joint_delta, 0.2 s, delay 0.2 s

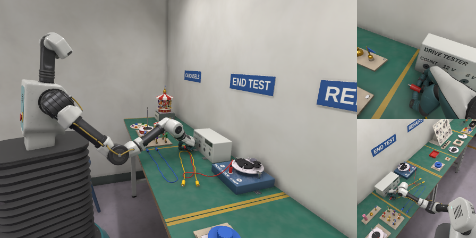R joints 43 17 82 24 -75 25, 668 -315 796, 13 37 -92, 95 -33 0, 5, tips 18 32 106, 18 61 108, 6 43 75, -9 40 67, -21 39 60. Torso joints 225. Base. Camera -118 -1174 1281, 63 74 -25, 77 -64 3

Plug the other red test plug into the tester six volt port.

R498499499498502503498t499501499i500496499m500500498r500500498l499500499 B500500500
